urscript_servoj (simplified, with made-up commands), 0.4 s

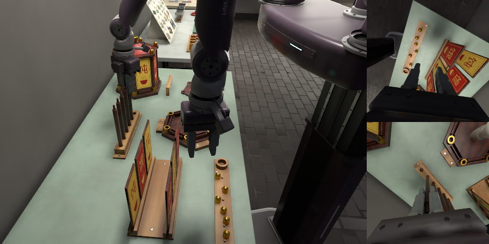R joints 12 70 19 59 0 31 -56, 540 -291 169, 2 0 -100, -69 72 -1, 13. L joints -9 39 32 105 0 3 -84, 376 139 230, 1 0 -100, 100 -4 1, 40. Torso joints 977. Base. Camera 510 582 646, -16 -79 -59, -98 19 1
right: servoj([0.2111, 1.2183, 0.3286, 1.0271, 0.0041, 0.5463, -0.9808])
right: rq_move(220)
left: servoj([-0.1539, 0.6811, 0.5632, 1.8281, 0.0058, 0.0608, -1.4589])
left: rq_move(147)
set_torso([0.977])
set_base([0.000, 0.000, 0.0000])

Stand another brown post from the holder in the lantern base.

right: servoj([0.2468, 0.9651, 0.4531, 1.2881, 0.0070, 0.4193, -1.0195])
right: rq_move(255)
left: servoj([-0.1542, 0.6806, 0.5633, 1.8286, 0.0069, 0.0604, -1.4596])
set_base([0.000, 0.000, 0.0001])
